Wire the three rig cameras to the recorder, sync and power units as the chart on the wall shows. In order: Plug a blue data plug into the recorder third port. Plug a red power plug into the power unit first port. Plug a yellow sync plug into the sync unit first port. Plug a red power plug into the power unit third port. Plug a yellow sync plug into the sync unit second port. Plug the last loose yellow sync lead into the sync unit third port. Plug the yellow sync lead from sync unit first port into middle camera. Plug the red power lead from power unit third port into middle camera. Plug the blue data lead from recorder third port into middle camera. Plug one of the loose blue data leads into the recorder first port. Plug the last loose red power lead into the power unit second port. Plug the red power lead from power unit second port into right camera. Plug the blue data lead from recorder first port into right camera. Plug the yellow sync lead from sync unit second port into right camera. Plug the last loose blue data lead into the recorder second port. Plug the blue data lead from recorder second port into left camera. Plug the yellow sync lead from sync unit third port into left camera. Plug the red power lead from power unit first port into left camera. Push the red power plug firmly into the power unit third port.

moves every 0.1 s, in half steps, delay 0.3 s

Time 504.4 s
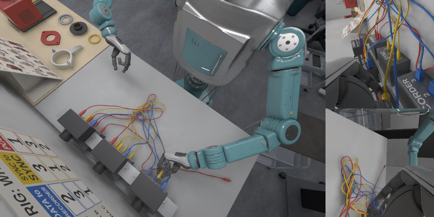C568 R451649358478572434595500469012t515527624i515567625m506543574e445605465 L499664246446554435577501437000t516465624i516444625m506455563e610635284

hold
Lt502485495m500500501
L498500499502502496500
L495500497505504494500
L494498495506504496500
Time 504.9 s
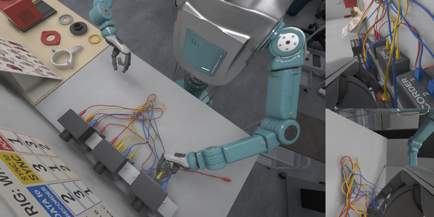C568 R451649358478572434595500469012t515527624i515567625m506543574e445605465 L499665246447554435577501437001t516465624i517444625m506455562e609635284

L495500496
L496498494501502498500
L495500491499502497500
L496500494497502496500
L497500496
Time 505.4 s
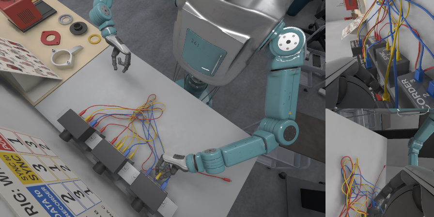C568 R451649358478572434595500469012t515527624i515567625m506543574e445605465 L498665245447558438576501435001t516466624i517444625m506455563e607634283

Lt502483494i502517493
Lt502480492i502520491
Lt502477490i503523489
L497500496498502499500i500524488
L495500496495506496500t504477491i498525487
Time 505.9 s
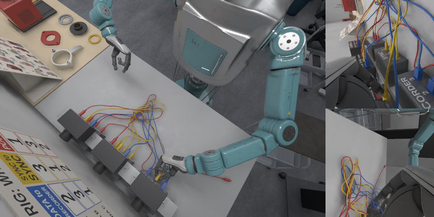C568 R451649358478572434595500469012t515527624i515567625m506543574e445605465 L497665244447558438575498434001t516465624i518444625m506455563e605634283

L494498493496506494500t507474489i503528485
Lt507470486i505530483
L498500495498500499500t505468485i506531483
hold
hold
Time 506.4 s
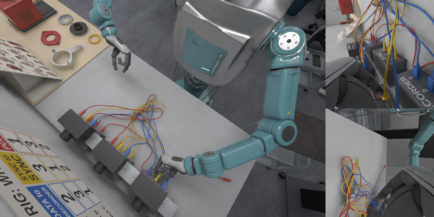C568 R451649358478572434595500469012t515527624i515567625m506543574e445605465 L497665243447559439573495432001t517465624i516444625m506455563e604633282

L496500489495504496500
L495500487494506493500
L494498488495504496500
hold
L497500492498500499500
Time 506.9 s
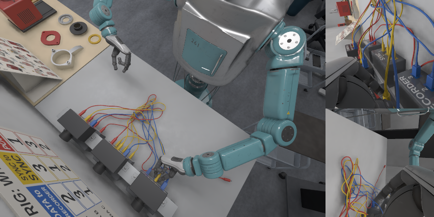C568 R451649358478572434595500469012t515527624i515567625m506543574e445605465 L496665243447558439571492430000t518465624i517444625m506455563e603633282

hold
L498500490
L495500487496502498500
L492500485494504495500t501468485
L493500486494502495500
hold
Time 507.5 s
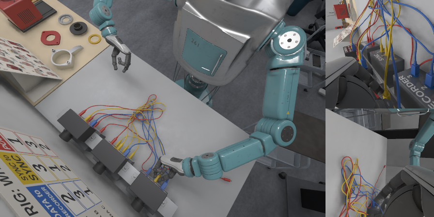C568 R451649358478572434595500469012t515527624i515567625m506543574e445605465 L496664242447559439570490429000t518465624i517444625m506455563e602632282

hold
L499500493503496504500
L499500497506492507500
L502500501505492509500
L503500504505492509500
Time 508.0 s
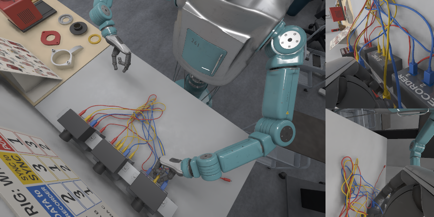C568 R451649358478572434595500469012t515527624i515567625m506543574e445605465 L495664242447559438568486428000t519464624i516444625m506455563e600631281

Lt500469485i506532482
L501500503t500475489i505526487
L501500503502500501500
Lt501472487i506529484
L501498503t502468485i507532482
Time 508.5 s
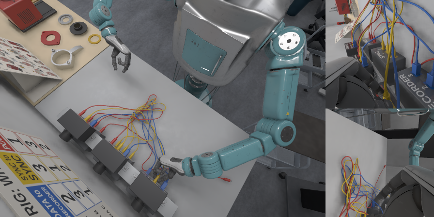C568 R451649358478572434595500469012t515527624i515567625m506543574e445605465 L496665242448558438573493432000t517465624i516444625m506455563e602633282

Lt501476490i505525488
Lt500492497i501509497
Lt500501500i500499500
L500500500t500501500i500499500
L500500500t500501500i500498500
Lt500501500i500498500
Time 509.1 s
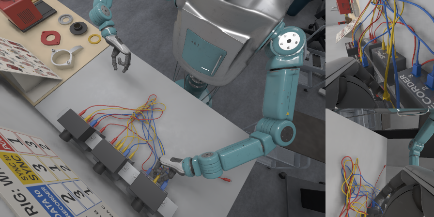C568 R451649358478572434595500469012t515527624i515567625m506543574e445605465 L496665242447558438573494432001t516466624i516444625m506455563e602633282

Lt500505500i499494500m500500502
Lt499506500i499494500m500499504
Lt499503500i499495500m500500505
Lm500502507
Li500499500m500502506
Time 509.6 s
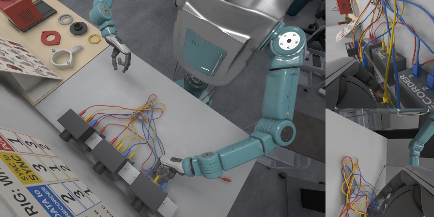C568 R451649358478572434595500469012t515527624i515567625m506543574e445605465 L496665242447558438573494432008t516470624i516438625m506455564e602633282

hold
Lm500500502
Lm500500502
L502496501
L508484511
L519470520498498499500
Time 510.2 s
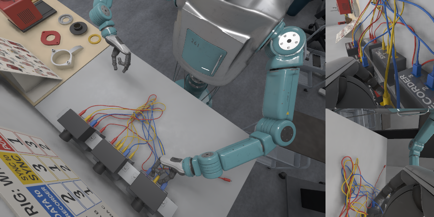C568 R451649358478572434595500469012t515527624i515567625m506543574e445605465 L496665242447558438573494432011t515472624i515435626m507457573e602633282

L541458526498484499500
L560452526499470502500
L574460522499454502500
L580474514499438502500
L582488504498430504500e533542533
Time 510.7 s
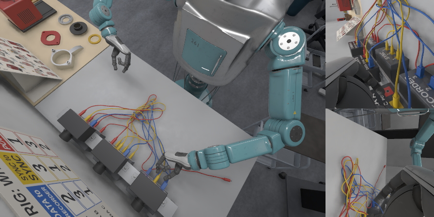C568 R451649358478572434595500469012t515527624i515567625m506543574e445605465 L502657246453558434578493438011t515472624i515435626m507457574e609631282

L586502496496430503500
L586514492496430503500
L583524488496428503500
L580532485497428501500
L578534484497430501500
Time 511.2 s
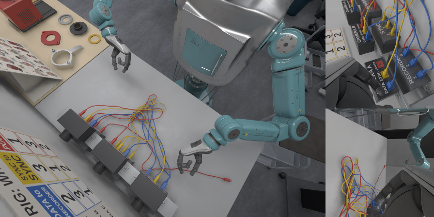C568 R451649358478572434595500469012t515527624i515567625m506543574e445605465 L526653248494556417599494489011t515472624i515435625m507457574e621637288

L578538484497430501500
L579540482497428501500
L579544482498428499500
L576550481500430500500
L571558481499430502500e465520512
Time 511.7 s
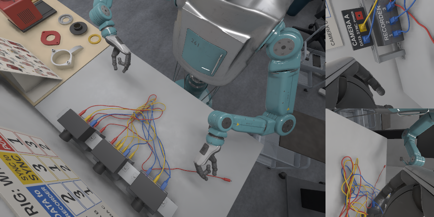C568 R451649358478572434595500469012t515527624i515567625m506543574e445605465 L549661244544554428586497551011t515472624i515435625m507457574e619647295

L564566482497432501500
L552574483498446499500
L542578487500460500500
L531570490500478500500
L520554494
